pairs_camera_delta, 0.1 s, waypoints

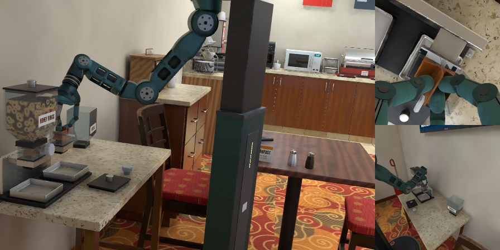R -467 5 1534, -23 95 21, 22 -16 96, 7, tips 0 -14 152, 9 5 152, -9 5 151. Base. Camera 585, 8 -97 -22

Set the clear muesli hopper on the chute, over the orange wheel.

position x=+4 y=-19 z=-5 rotation rx=+0.3 ry=+0.0 rz=-0.1 grip=+23 thumb thumb_x=+0 thumb_y=-12 thumb_z=+0 index index_x=+13 index_y=+7 index_z=+0 middle middle_x=-12 middle_y=+7 middle_z=+1
